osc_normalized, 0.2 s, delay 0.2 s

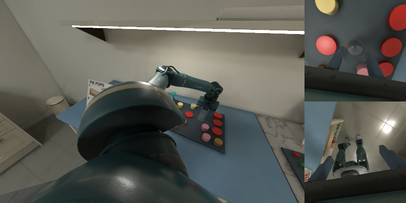R 327 -131 403, 0 0 -100, 0 -100 0, 110. L 513 473 73, 7 8 -99, 64 -77 -2, 51. Base. Head 75 39. Camera 51 83 570, 20 76 -62, 97 -25 0

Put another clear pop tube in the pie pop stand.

[0.000, 0.000, 0.000, 0.000, 0.000, 0.000, -1.00, -0.104, 0.073, 0.141, 0.000, 0.000, 0.006, 0.19, 0.000, 0.000, 0.000, 0.000, 0.000]
